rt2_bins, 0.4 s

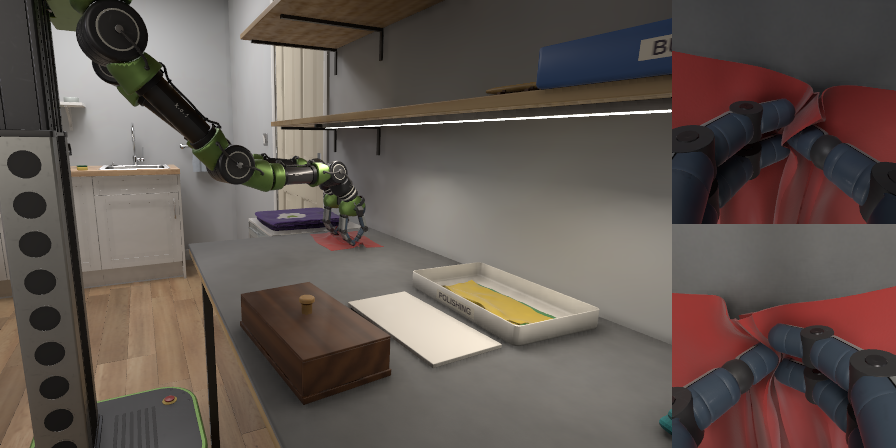R 737 -87 818, 1 0 -100, -100 6 -1, 0, tips 0 -12 144, 12 0 145, -12 1 146. L 757 86 817, -1 0 -100, 100 -4 -1, 0, tips 0 9 144, 12 -3 146, -12 -2 146. Base. Camera 109 -1274 1147, 42 88 -20, 90 -43 1

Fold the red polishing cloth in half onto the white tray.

0 128 128 150 128 119 130 255 128 128 128 128 128 128 128 128 128 123 127 150 129 118 126 255 128 128 128 128 128 128 128 128 128 128 128 128
